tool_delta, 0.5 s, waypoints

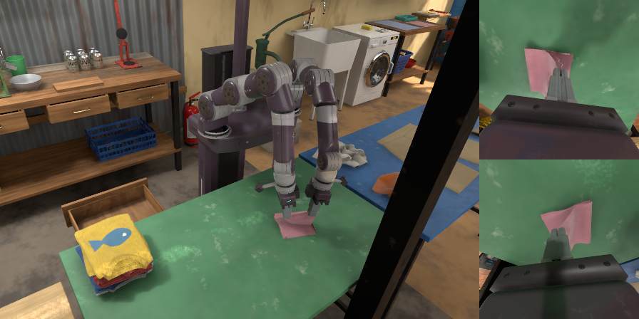R 219 824 924, 18 98 5, -13 -3 99, 2. L 314 826 941, -8 100 0, 12 1 -99, 2. Base. Camera 1709, 3 55 84, 100 -6 0

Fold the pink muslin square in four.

R490550463502500494498 L498448460498501495498 B500500500
